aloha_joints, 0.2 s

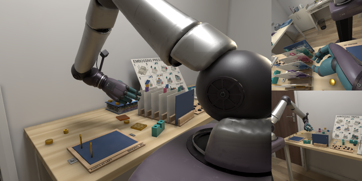R joints -3 52 -8 76 -34 98 -139, 483 -185 130, -7 -86 -50, -97 17 -15, 12, tips 15 33 125, 24 61 126, 6 60 126, -10 40 66, -21 39 59. Torso joints 626. Base. Camera -23 296 298, 71 -67 -21, -69 -72 -3
[-0.050, 0.911, -0.138, 1.333, -0.589, 1.711, -2.426, 0.13, 0.015, 0.033, 0.125, 0.024, 0.061, 0.126, 0.006, 0.060, 0.126, -0.010, 0.040, 0.066, -0.021, 0.039, 0.059, 0.626, 0.000, 0.000, 0.000]

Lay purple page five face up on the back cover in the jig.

[-0.052, 0.915, -0.141, 1.381, -0.726, 1.662, -2.568, 0.13, 0.015, 0.033, 0.125, 0.024, 0.061, 0.125, 0.006, 0.060, 0.126, -0.010, 0.041, 0.066, -0.021, 0.039, 0.059, 0.626, 0.000, 0.000, 0.000]
